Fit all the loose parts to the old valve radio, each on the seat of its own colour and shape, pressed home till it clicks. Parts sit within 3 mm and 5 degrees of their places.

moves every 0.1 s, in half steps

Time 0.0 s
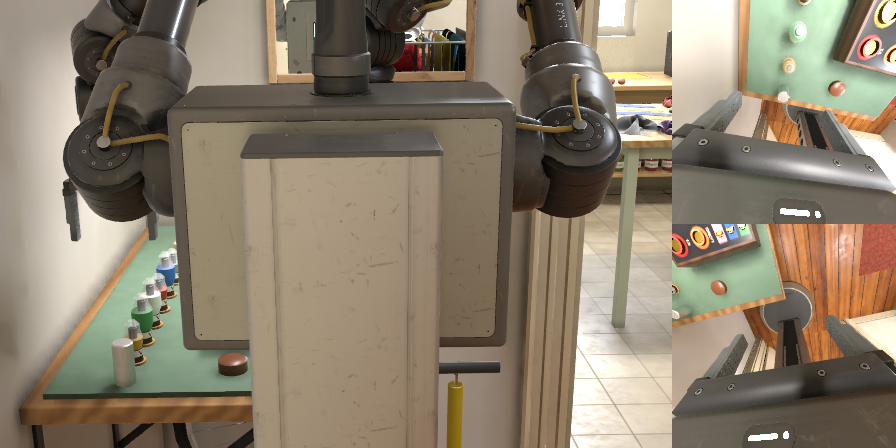C517 R513580560500600500600500500110e573496573 L413601579500600500600500499110e455486562

hold
R500494500 L500494500
R500480500e500482500 L500480500e500482500
R500466500e499466502 L500466500e499466502
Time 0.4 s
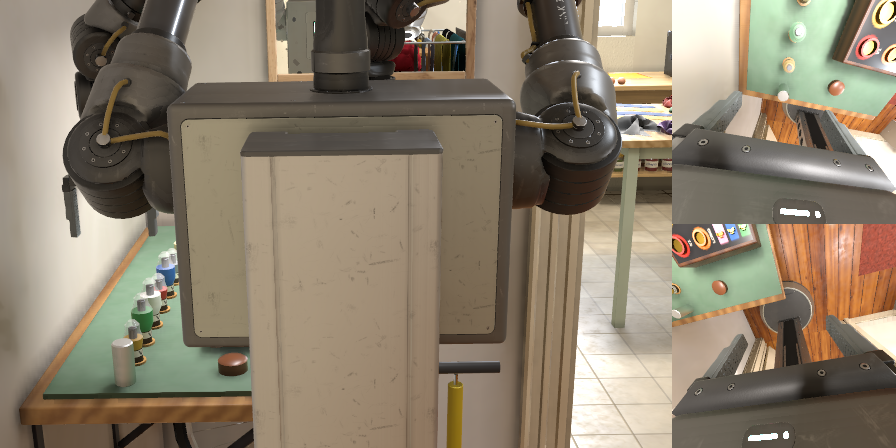C517 R513577560500600500600500500110e573495573 L413598579500600500600500500110e455485562

R501462498e499460502 L501462498e499460504
R501472498e499470502 L501472498e499470504
hold
hold
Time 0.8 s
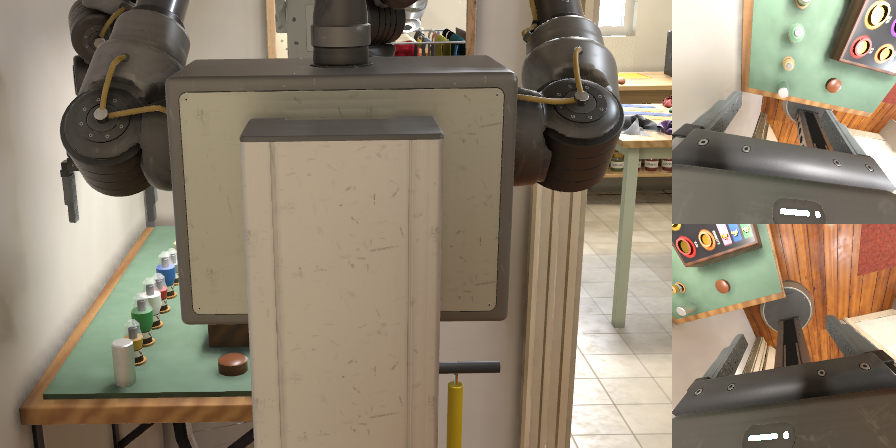C517 R513572560500600500600500500110e573488573 L413594579500600500600500499110e454478562

L500500500
hold
hold
hold
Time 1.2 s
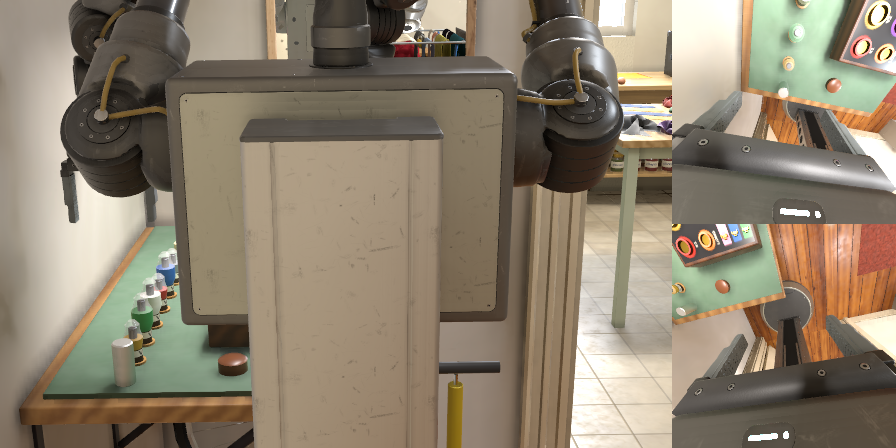C517 R513572560500600500600500500110e573489573 L413594579500600500600500499110e455478562

B500500497
B500500490
B500500480
B500500469
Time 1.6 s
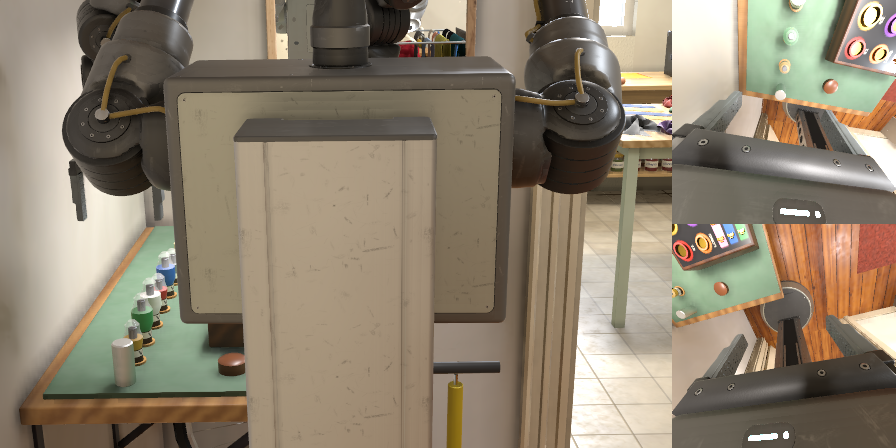C517 R516572559500600500600500496110e575489571 L417594582500600500600500496110e457478563

L504498501 B500500458
B500500450
B500500442
R503498499 L503500499 B500500436
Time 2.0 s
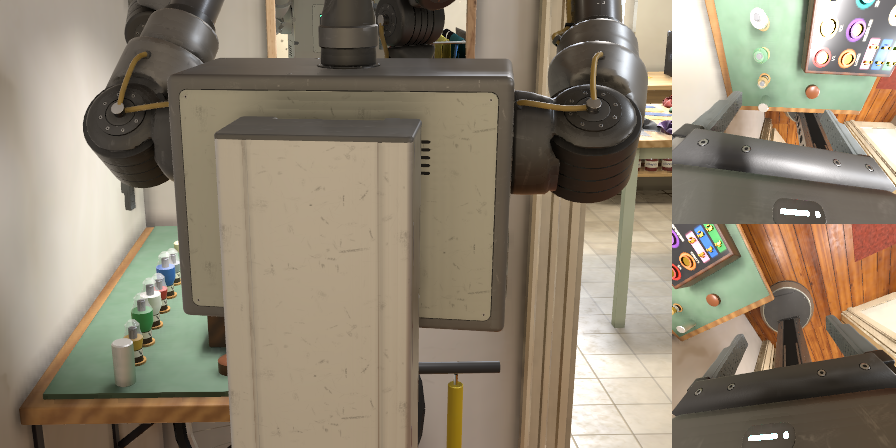C517 R528572556500600500598500480110e587489560 L434594594500600500598500480110e469478569

B500500430
L503500499 B500500425
B500500422
B500500419
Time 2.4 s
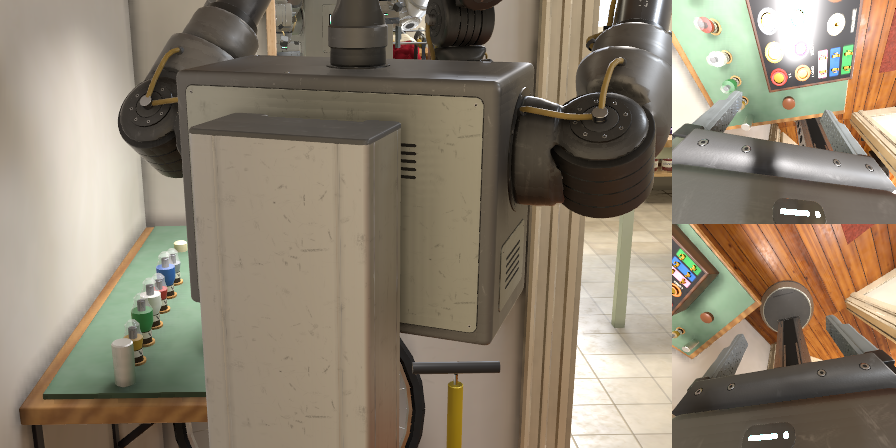C517 R544572548500600500591500459110e603488539 L461594607500600500591500459110e489479574

R501500498 B500500419
B500500418
B500500420
B500500423
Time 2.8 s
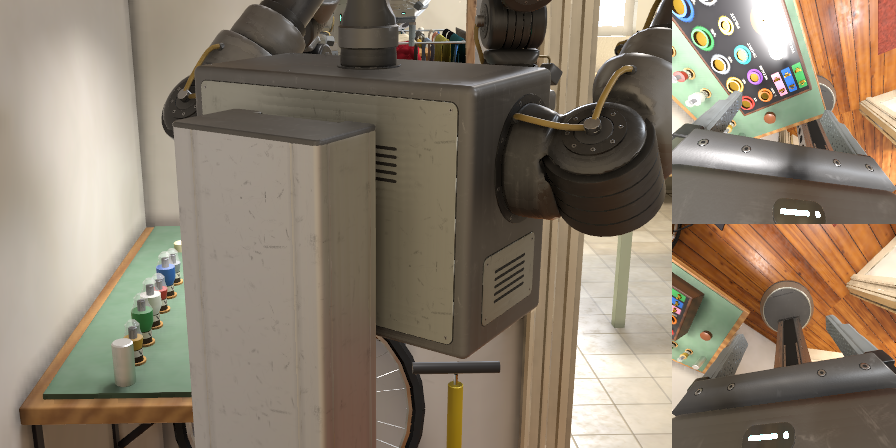C517 R559572537500600500579500439110e613488514 L492594613500600500579500438110e512479575

B500500428
B500500434
B500500442
L497500501 B500500448
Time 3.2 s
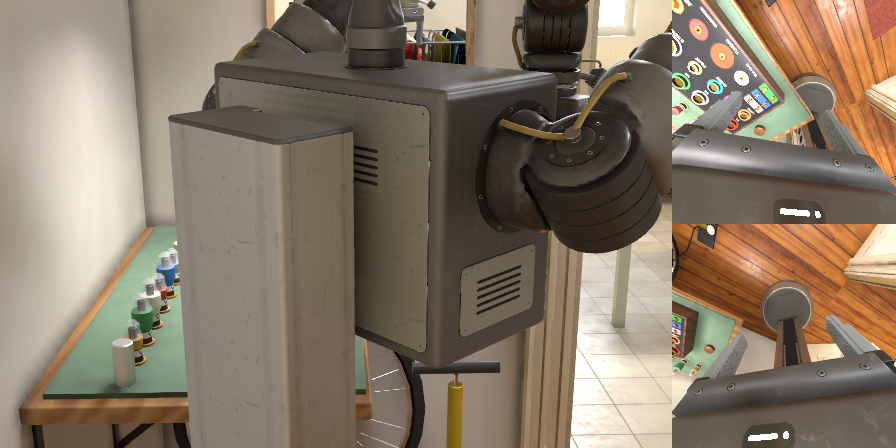C517 R569572525500600500566500425110e618488491 L517594612500600500566500424110e530479571

B500500457
L497500501 B500500467
R499500502 B500500477
B500500487
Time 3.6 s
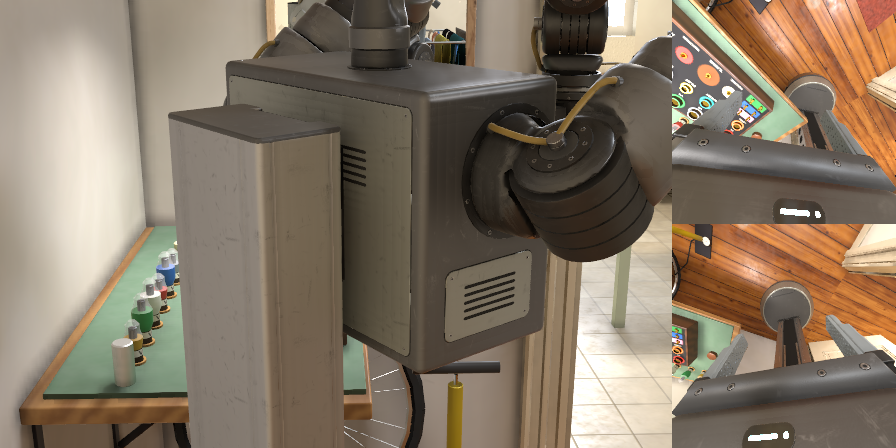C517 R572572518500600500559500419110e618488479 L529594610500600500558500419110e539479568

R497500503 L496500500 B502500496
B509500499
R499500502 L499500502 B519500498
B530500496
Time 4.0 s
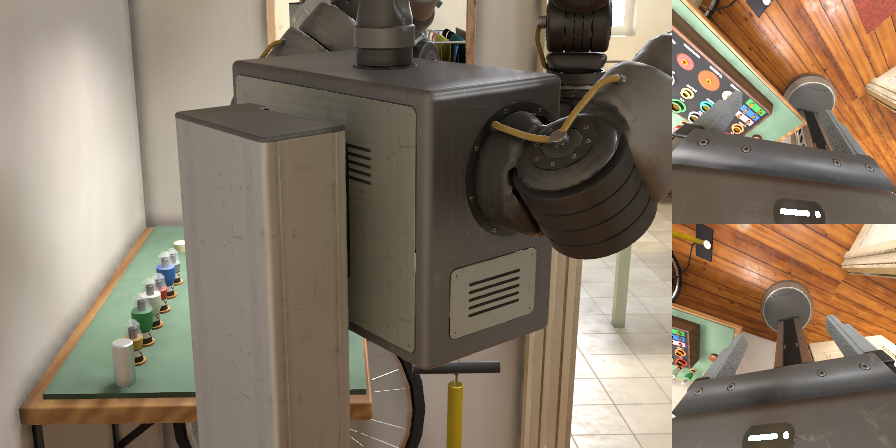C517 R575572521501600500558500419110e621488480 L533593613501600500558500418110e543478569

B539500495
B548500494
B556500493
B561499492
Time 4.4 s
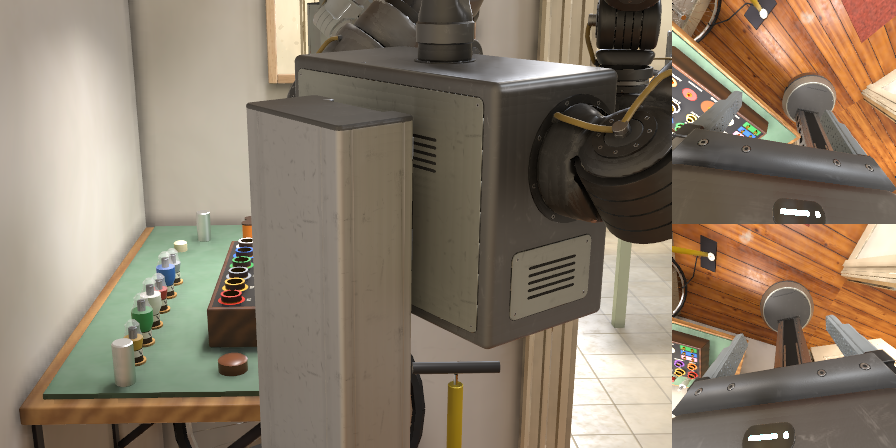C517 R595572532500600500557500418110e637488489 L553594625500600500556500417110e561478580

B566499491
B567499492
B568500493
B568500492
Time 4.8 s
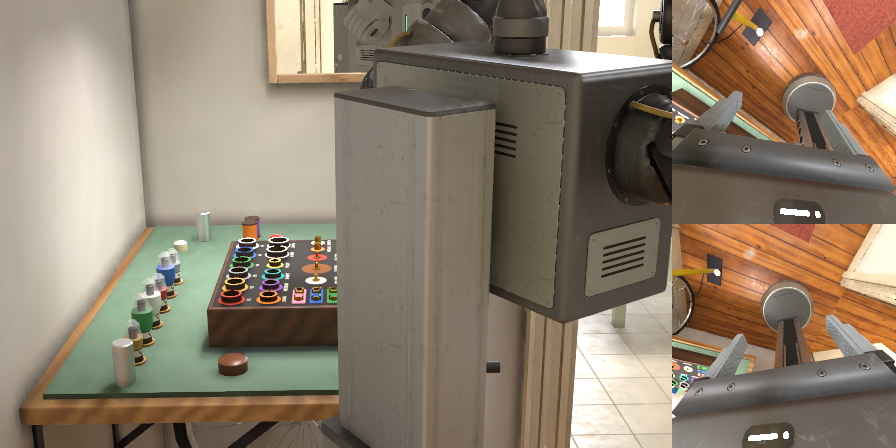C517 R620572547500600500555500416110e660488502 L581594640500600500554500416110e587478595

B565499491
B560499491
B554500494
B547500496
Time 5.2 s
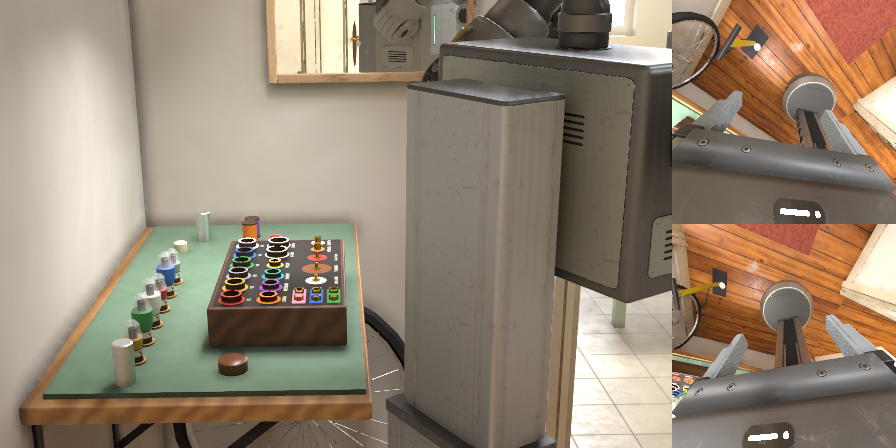C517 R642573558500600500553500415110e682489513 L605594653500600500552500415110e611478608

B537500495
B527500496
B516500498
hold
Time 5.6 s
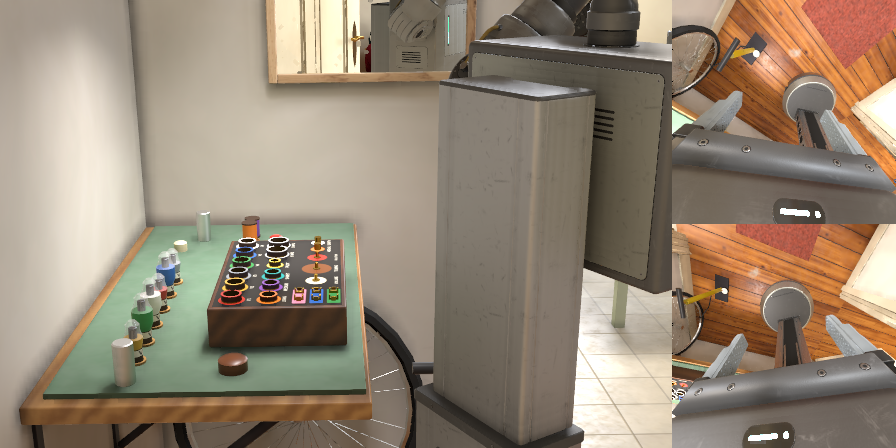C517 R651573563500600500552500415110e693489519 L615594658500600500552500414110e622478614

B501500502
B501500507
B503500512
B504500517
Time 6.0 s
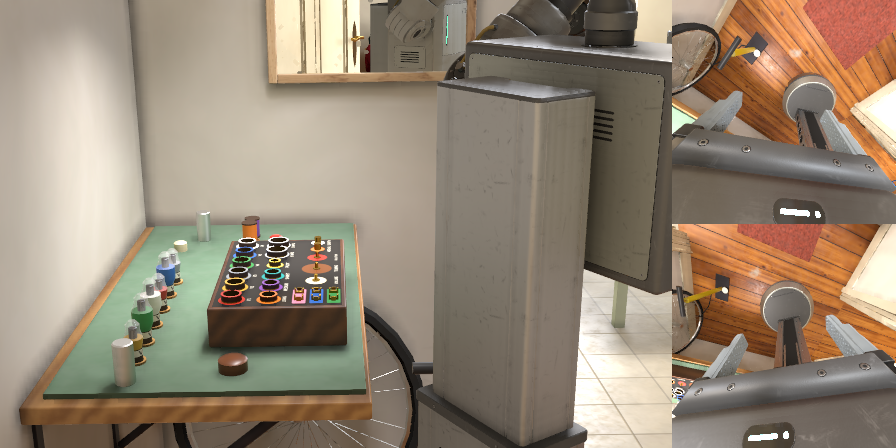C517 R650572564500600500554500416110e694488521 L612593659500600500554500416110e621478615

B505500521
L499500502 B506500525
B507500529
B508500533
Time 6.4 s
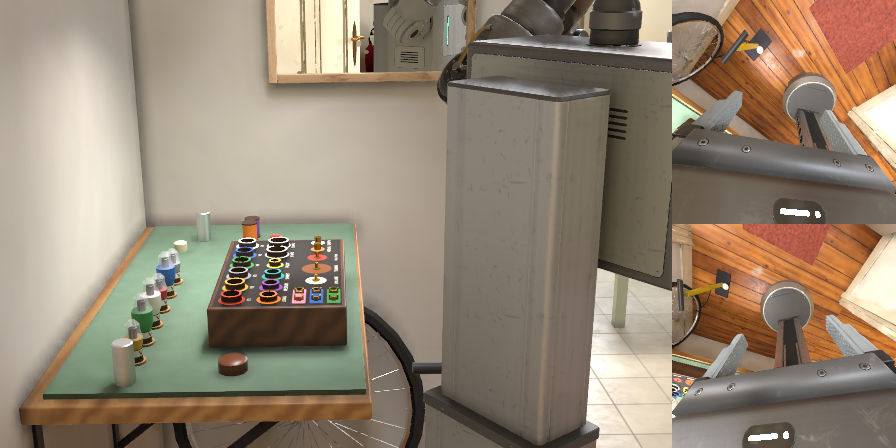C517 R650572572500600500560500420110e696489531 L604593663500600500560500420110e617478619

R499500502 B509500537
B510500541
B511500546
B512500550
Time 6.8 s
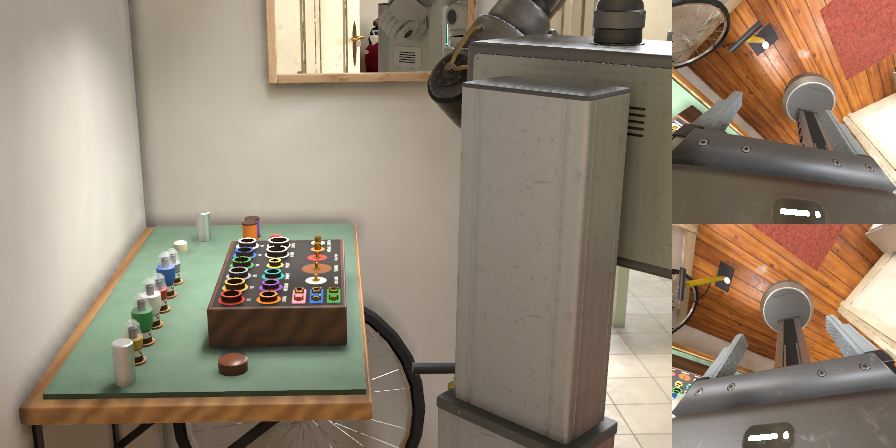C517 R648572583500600500570500428110e699489547 L591594668500600500570500428110e610478626

B513501554
L496500500 B513501556
B514501559
B515501563
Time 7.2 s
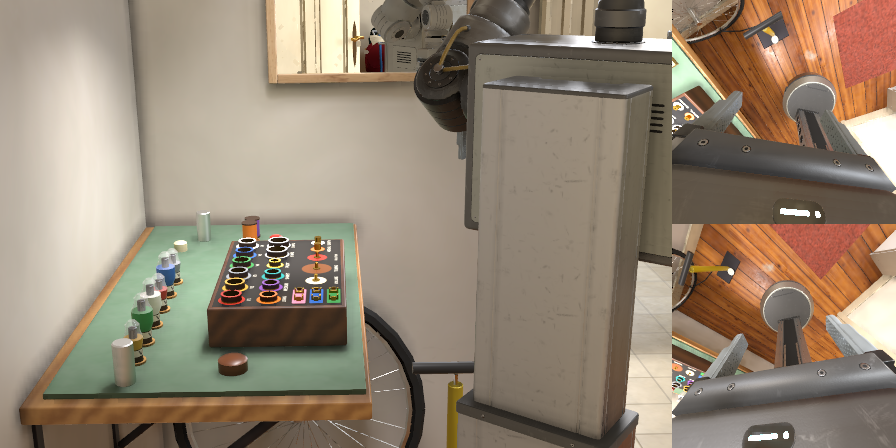C517 R642572598500600500581500441110e699489570 L572594671500600500581500441110e598478633

B516501566
R497500501 B517501569
B518501572
B518501575
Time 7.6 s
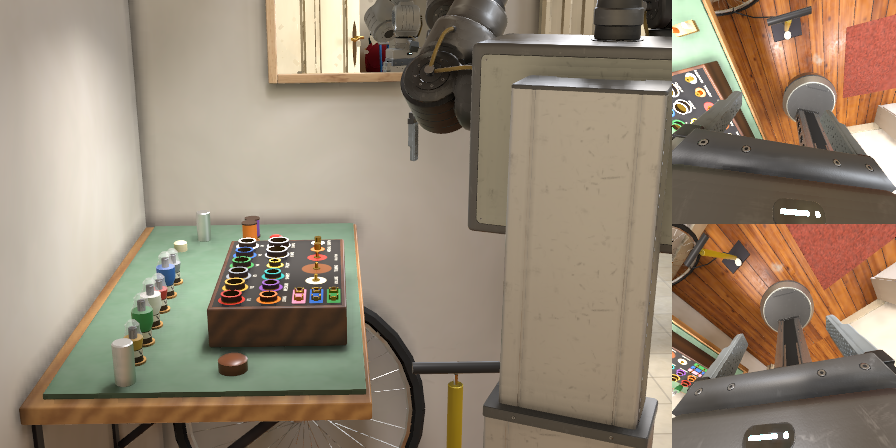C517 R633572614500600500591500460110e694489599 L549594672500600500591500459110e582478640

B518501576
B519502580
B519502581
B520502582
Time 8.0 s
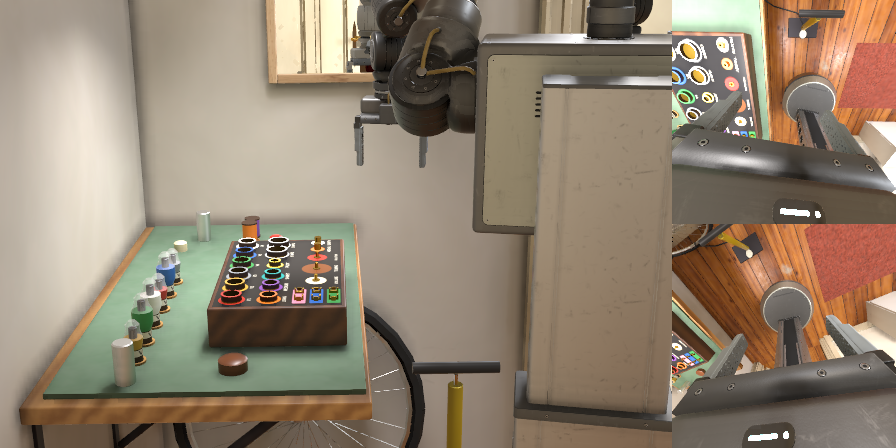C517 R618572630500600500598500482110e681489629 L523594666500600500598500482110e563478642

B520502583
B521502586
B521502587
B521502587
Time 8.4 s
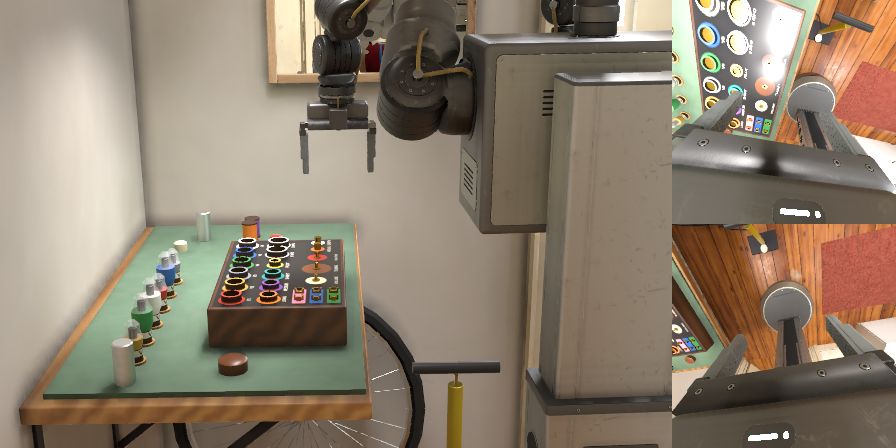C517 R599572643500600500600500508110e660489657 L498594653500600500600500508110e543478641

B521502588
L499500497 B521502588
B522502589
B522502589
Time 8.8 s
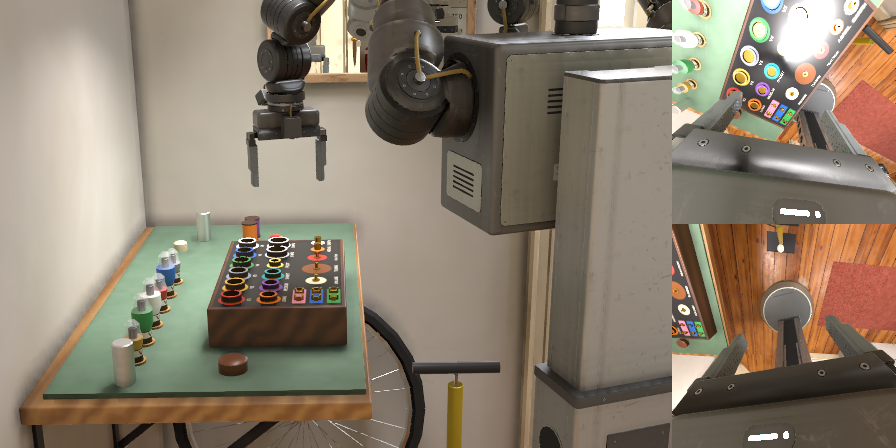C517 R576572650500600500594500534110e631489680 L476594633500600500594500534110e522478633

B521502588
B520502587
B521502588
B521502587
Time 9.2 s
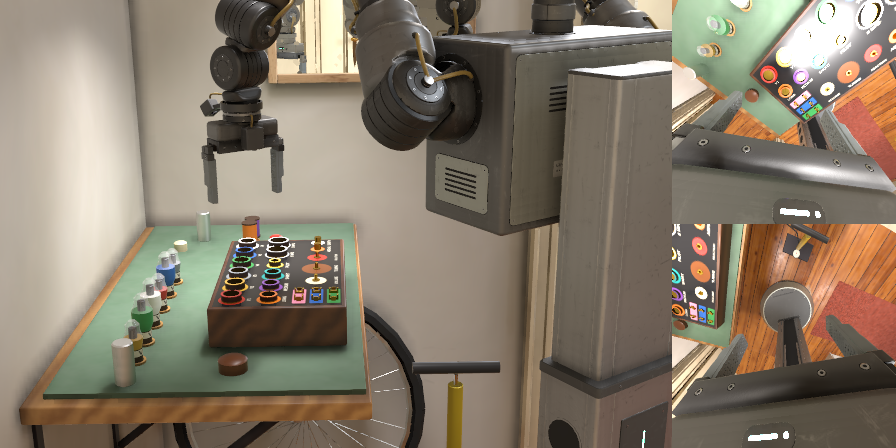C517 R552572651500600500582500557110e598489695 L460594608500600500582500557110e505478621

B521502585
B520502582
B519502580
B519502580
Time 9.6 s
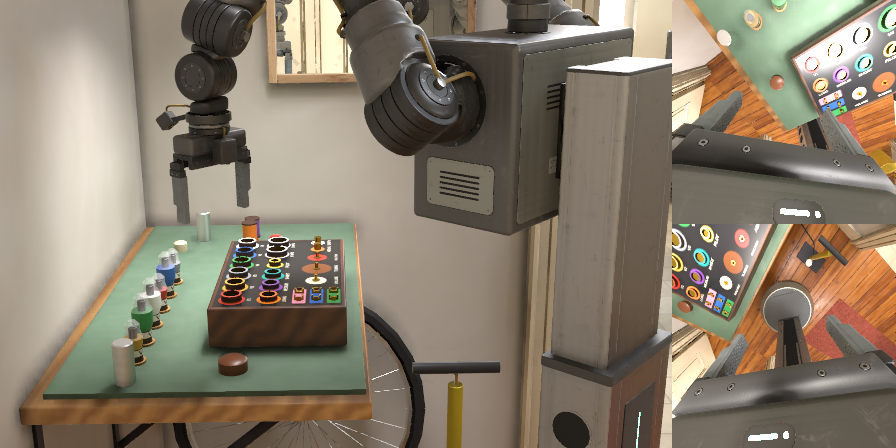C517 R530573646500600500565500576110e563489700 L451594583500600500566500575110e491478605

B519502579
B518502576
B517502572
B517502570
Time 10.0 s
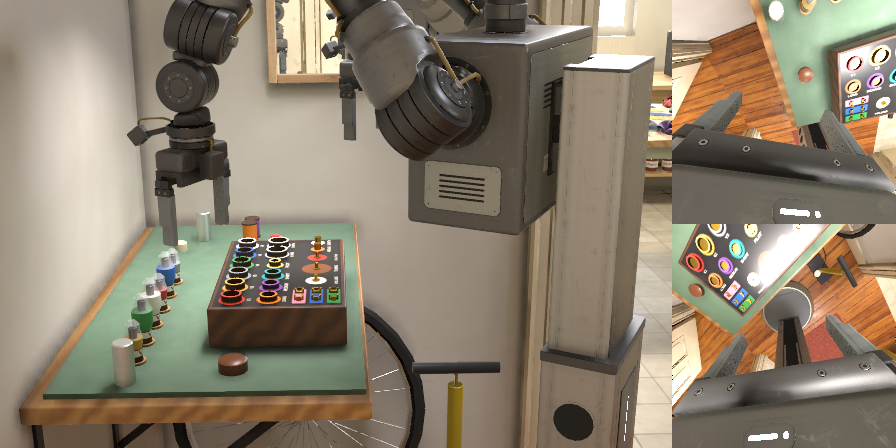C517 R512572637500600500547500589110e531489697 L449594557500600500547500588110e483478588

B516502567
B515502563
L502500501 B514502562
B514502557
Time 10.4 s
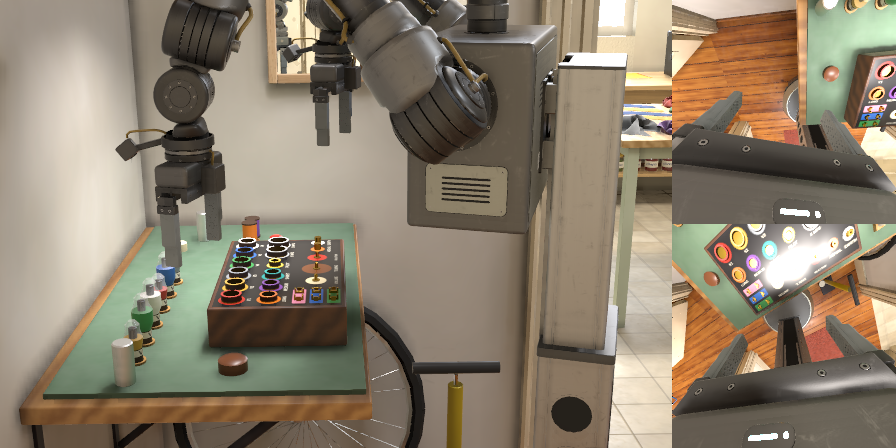C517 R498572626500600500529500596110e505489689 L452594536500600500529500596110e479478573

B513502554
L499498502 B512502551
B511502547
B510502543
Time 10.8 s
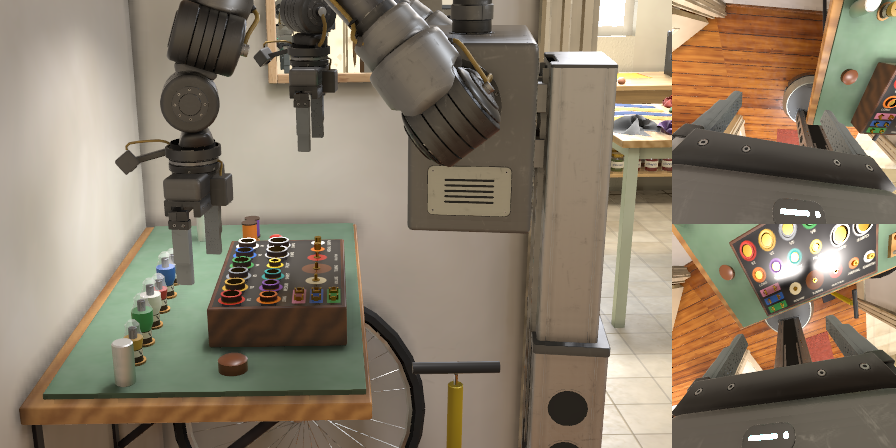C517 R489572616500600500514500599110e486489679 L456594520500600500514500599110e478478560

B509502539
R501500503 B508502535
B507502532
B506502527
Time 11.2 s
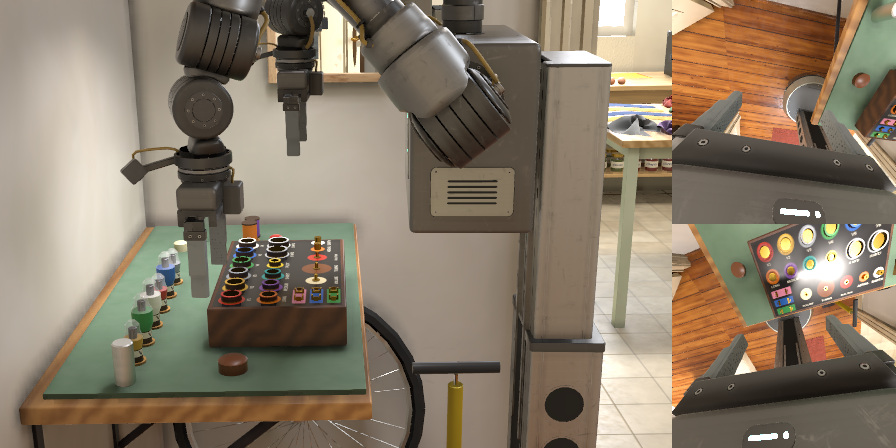C517 R484572609500600500504500600110e474489670 L461594510500600500505500600110e479478552

B505502524
B504502520
B503502515
L499500502 B502502511
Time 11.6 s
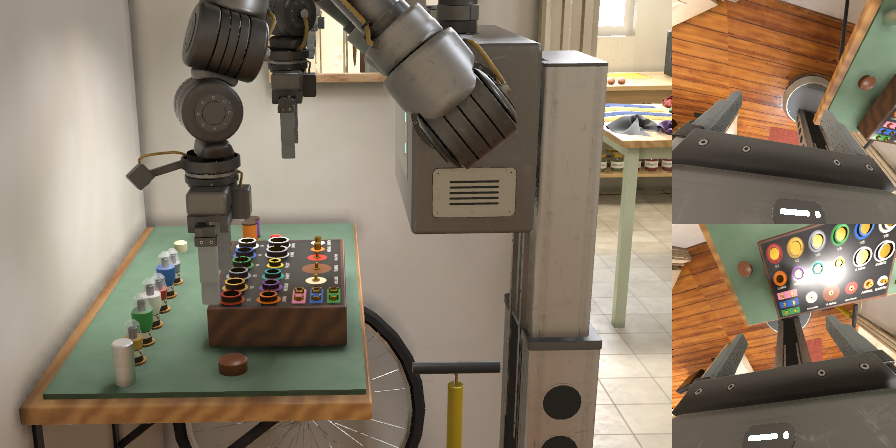C517 R481572605500600500499500600110e468489665 L463594505500600500499500600110e479478547

B501502506
hold
hold
R498488512500500500460 B500500500
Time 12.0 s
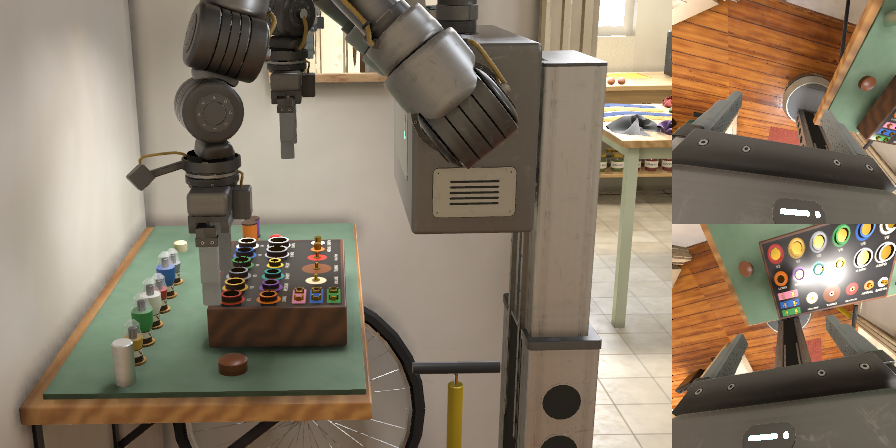C517 R481572605500600500499500600110e467489664 L464594505500600500499500600110e479479547

R493480529500502500460
R485488563500506500460
R479508590500512500460e520496595
R475526610500520500460e523504609
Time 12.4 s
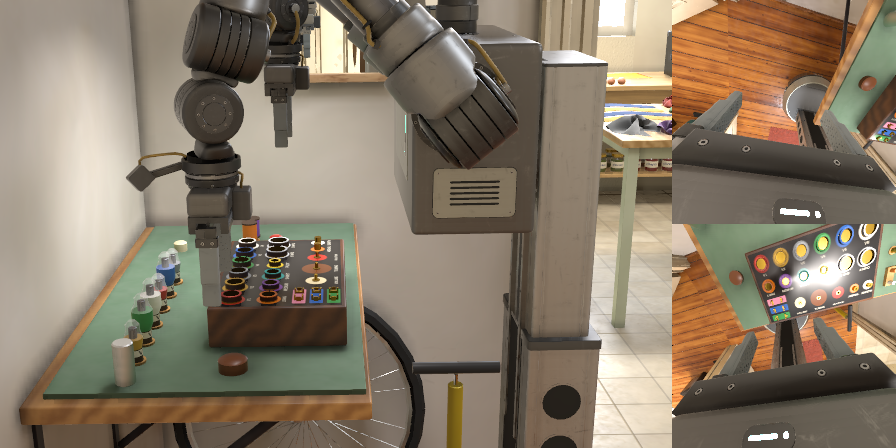C517 R478572619500600500505500600072e469488677 L464594505500600500499500600110e479479547

R477534613500528500460e518520610
R478538609500536500466e513538607
R480538604500540500500e526530600
R482534598502540501500e537520589
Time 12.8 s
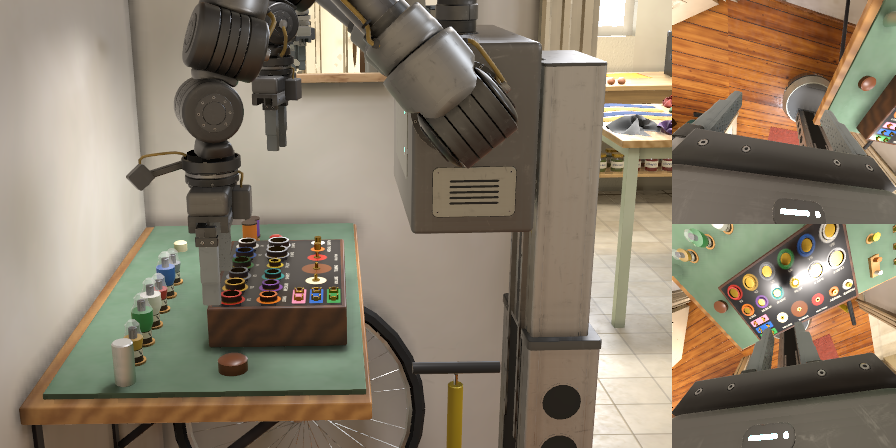C517 R473579641500600500529500596030e473493699 L463594505500600500499500600110e479478546

R485530591502540501500e536524580
R489530586502542501500e531532576
R490530584500542500500e538526570
R491528580500542500500e544520564
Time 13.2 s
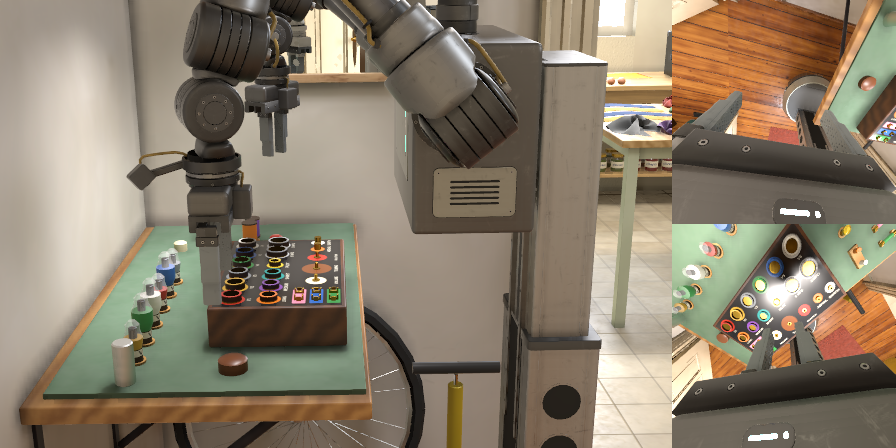C517 R471586658500600500556500583030e481499715 L464594505500600500499500600110e479478547

R492528578500542500500e548514559
R494528577502542501500e548516554
R496526578502540501500e545526556
R498526578502540501500e543540557
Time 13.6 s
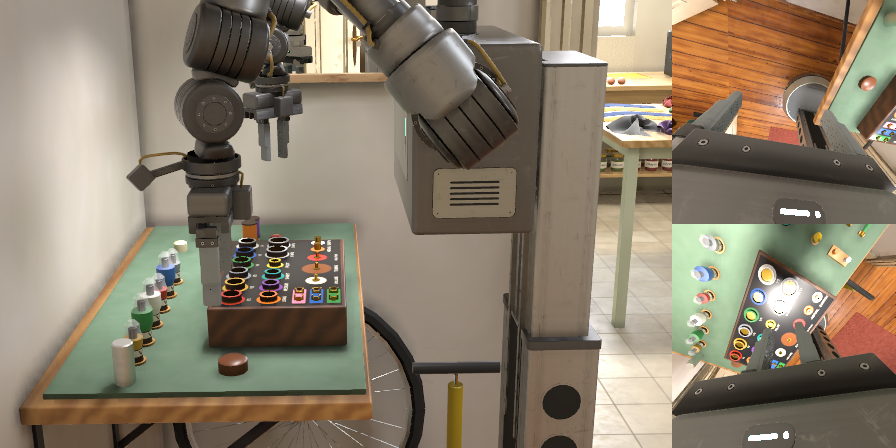C517 R470591674500600500577500563030e491503728 L464594505500600500499500600110e479479547

R497526580500540500500e546546558
R500530584500542500500e551550558
R502532584500542500500
R505536589502542501500
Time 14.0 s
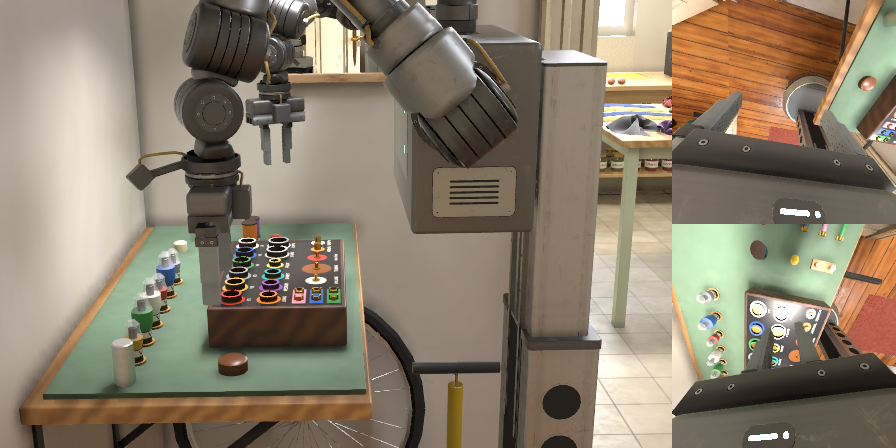C517 R470597691500600499593500538030e501514740 L464594505500600500499500600110e479478547

R505542594502540501500
R507550599502538501500
R509558602502536501500e565562537
R509566600502530501500e563556530
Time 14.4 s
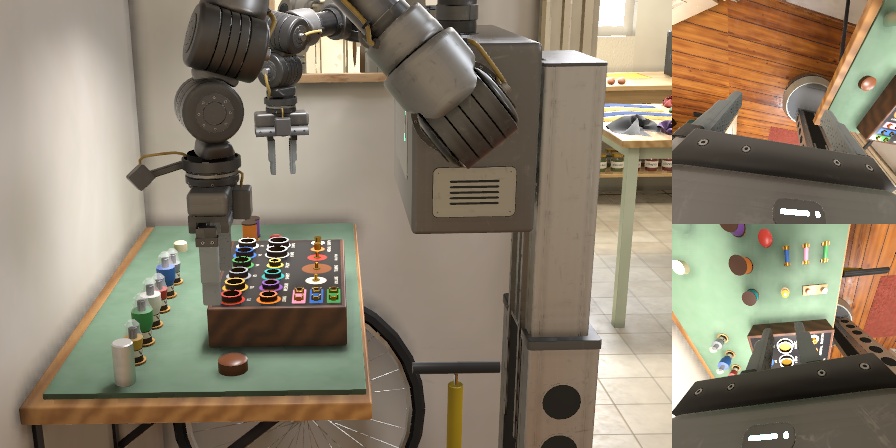C517 R471608711500600499599500512030e514528749 L464594505500600500499500600110e479478546

R509574595502524501500
R509584585502516501500
R508592576502510501500e537566516
R505602560502506501500e522554510
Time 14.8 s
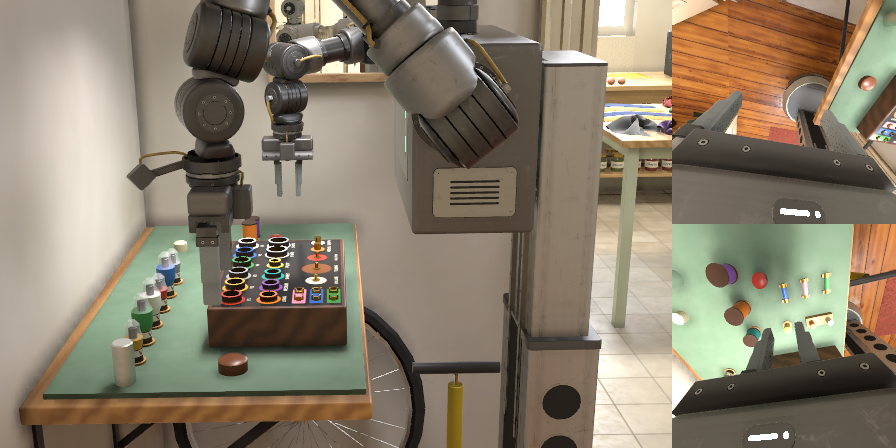C517 R473626728500600499600500501030e524541754 L464594505500600500499500600110e479478547

R505610544e505540504
R502604524e490528498 Le502502501
R498590510e482522497 Le498500499
R497564501e482514496
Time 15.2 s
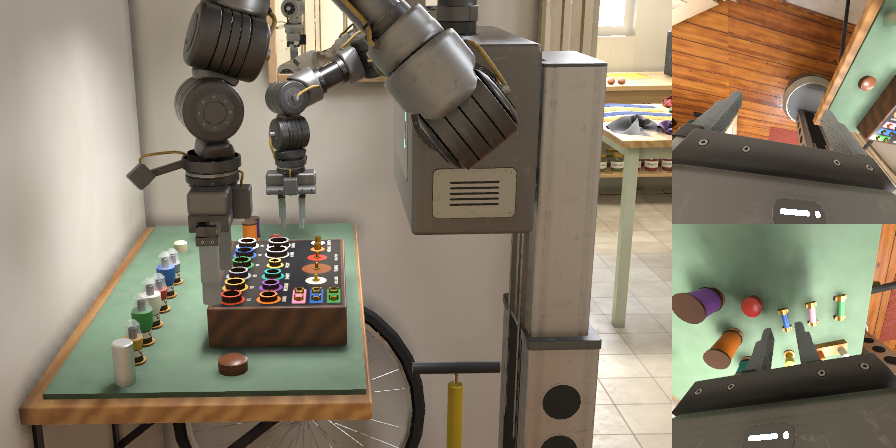C517 R474646733501600500600499500030e523547754 L464594505500600500499500600110e480479547

R497540497e489508496
R497518497e495506496
hold
hold
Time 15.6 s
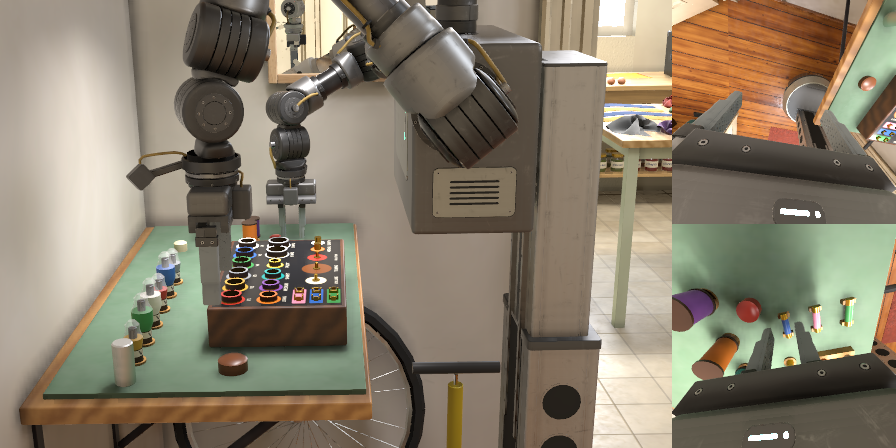C517 R474650733500600500600500501030e522549753 L464594505500600500499500600110e479479547

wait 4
R499498497
hold
hold
R500500500
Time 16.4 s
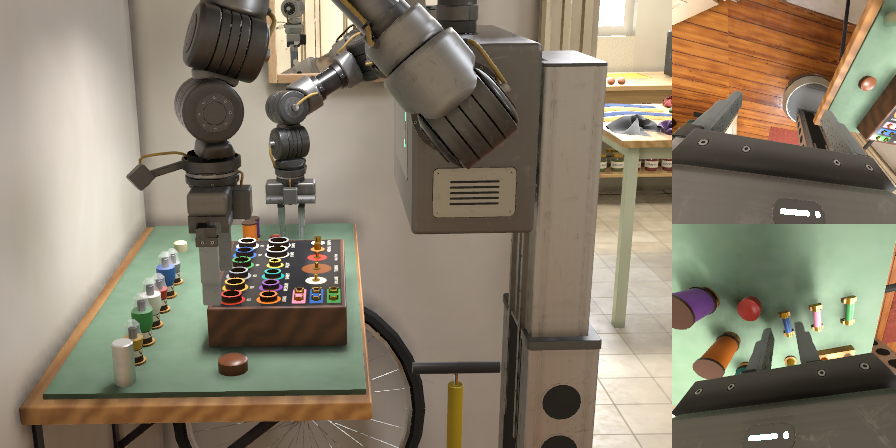C517 R474650732500600500600500501030e521549753 L464594505500600500499500600110e479479547

hold
R502508501
R507524498
R507530498
R504526500
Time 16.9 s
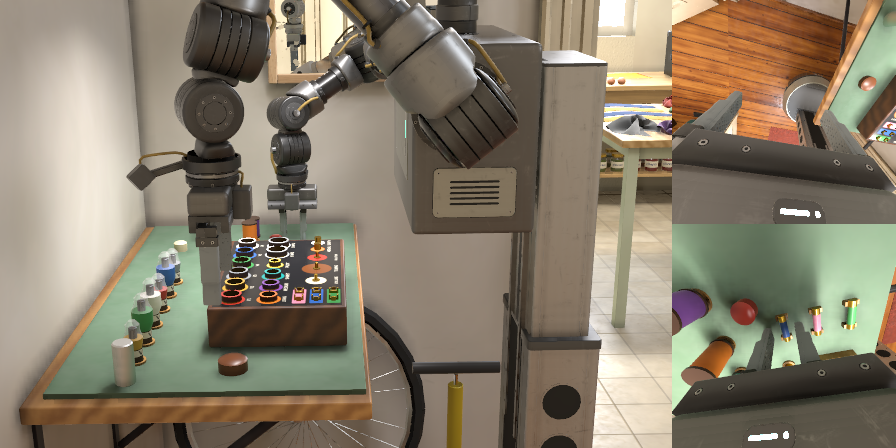C517 R475653732500600500600500501030e520550753 L464594505500600500499500600110e479479547

R502518501
hold
hold
hold
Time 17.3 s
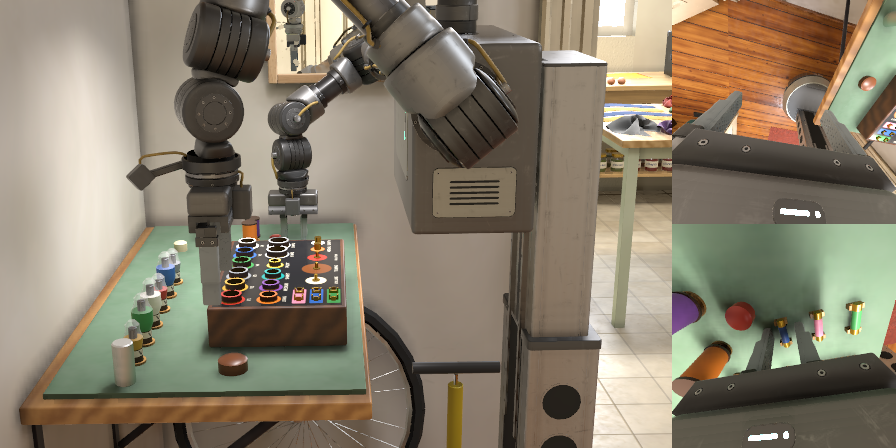C517 R475656732500600500600500501030e520550753 L464594505500600500499500600110e479479547

R500498500500500500470
hold
hold
hold
hold
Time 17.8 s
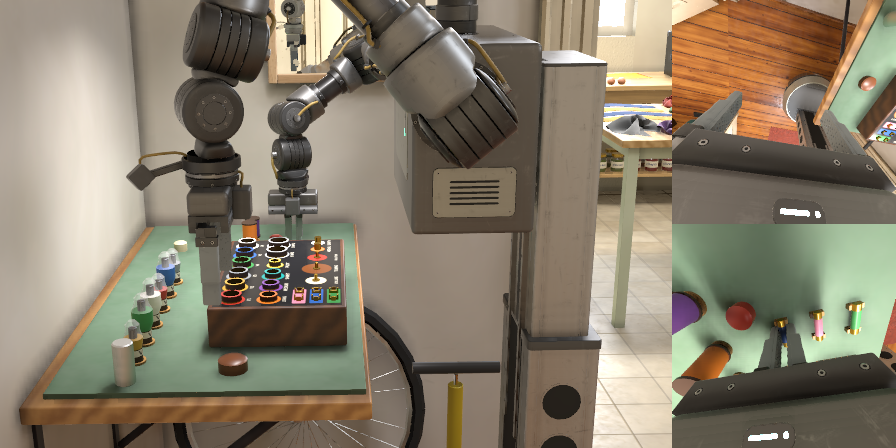C517 R475656732500600500600500501009e520550753 L464594505500600500499500600110e479479547

hold
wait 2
R501484498
R500466496
R496442483
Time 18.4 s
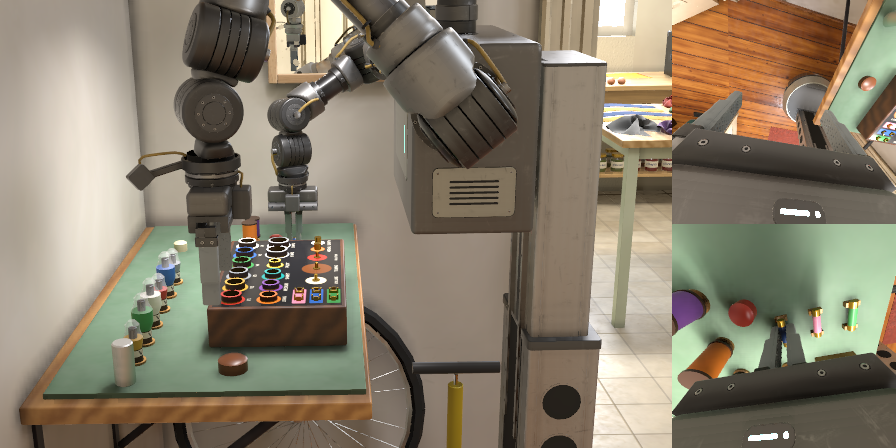C517 R475652732500600500600500501009e521550753 L464594505500600500499500600110e479479547

R491426467
R485424439
R481434414
R479448398
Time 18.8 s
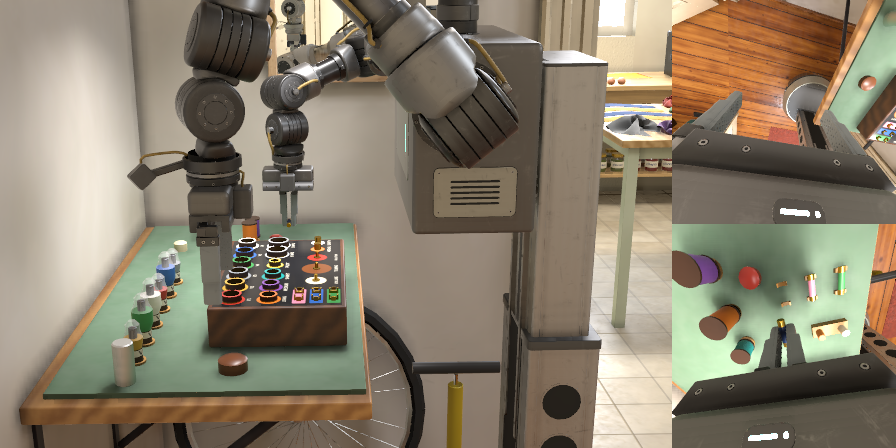C517 R472638721499600500600501501009e518546752 L464594505500600500499500600110e479479547

R478460389
R481472386
R484478383
R489482382
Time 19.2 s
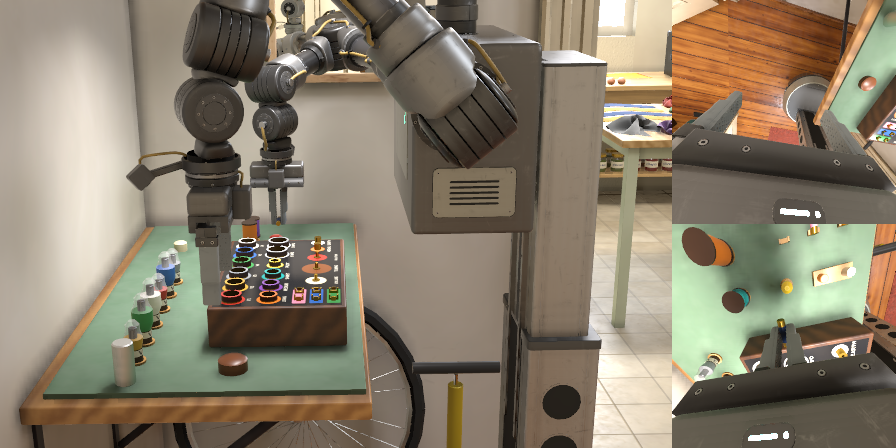C517 R468632698500600501600500501009e499542745 L464594505500600500499500600110e479479547

R491486381e389464430
R499492384e392466418
R504492382e392472406
R513492381e399484400
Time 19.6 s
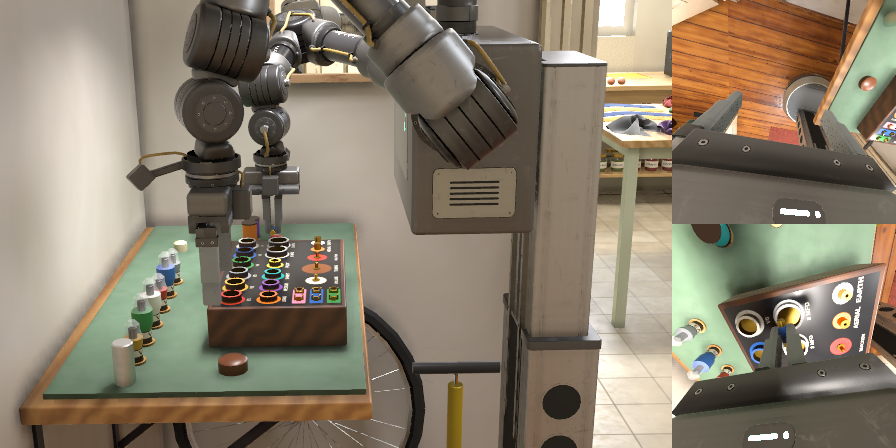C517 R468630675500600501600500501009e476536728 L464594505500600500499500600110e479479547

R516492384e407488390
R524494385e413488379
R529494385e421488365
R536492388e432488359
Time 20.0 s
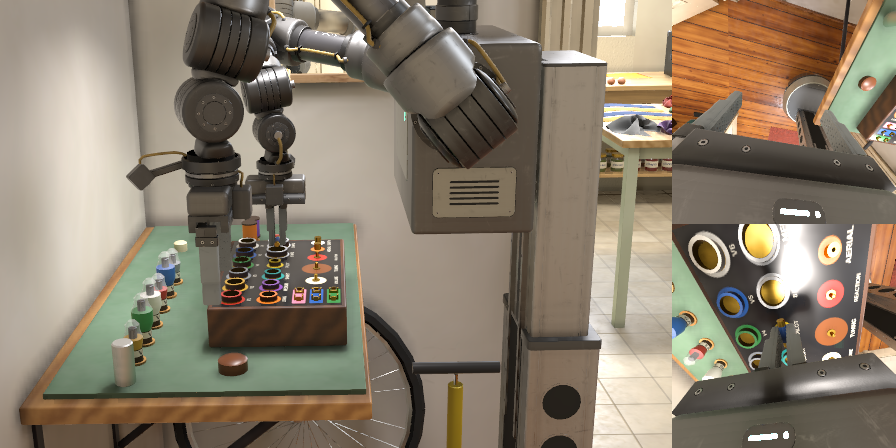C517 R472628651500600501600500501009e458534703 L464594505500600500499500600110e479479547

R540494389e444492353
R545496391e459480343
R549500392498500499500e474472336
R550500395e487480341
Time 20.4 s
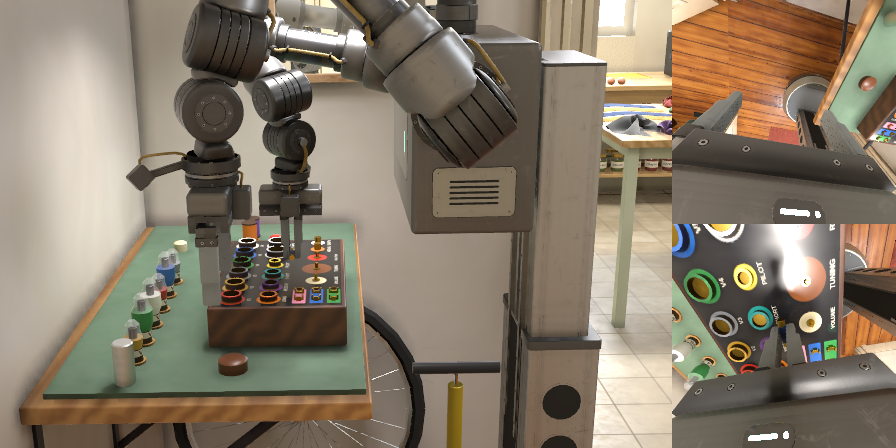C517 R481627629500600500600500501009e449530671 L464594505500600500499500600110e479479547

R552504398e499496350
R547512411e504510375
R538518429
R522522459
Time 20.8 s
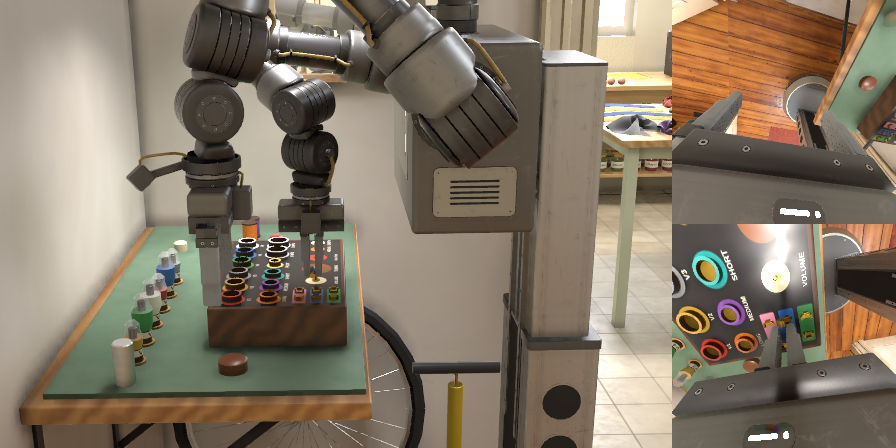C517 R490629610500600500600500501009e449531644 L464594505500600500499500600110e479479547

R511522483
R503516497
hold
hold
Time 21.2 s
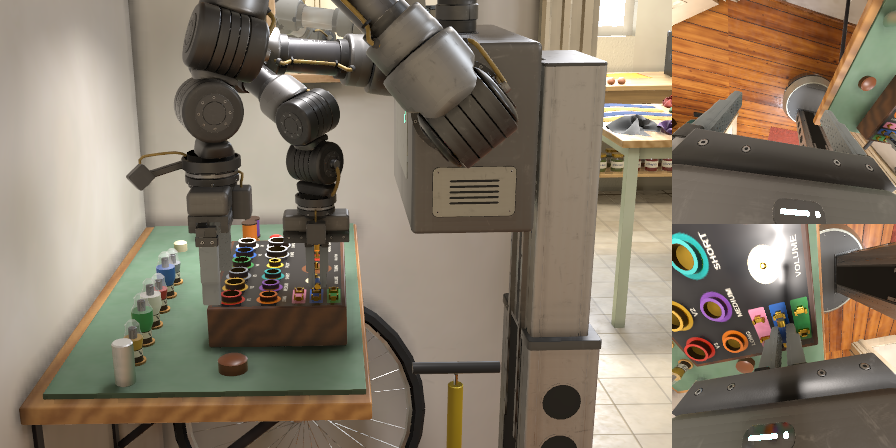C517 R491633608500600500600500501009e449534641 L464594505500600500499500600110e479478547

hold
hold
hold
hold
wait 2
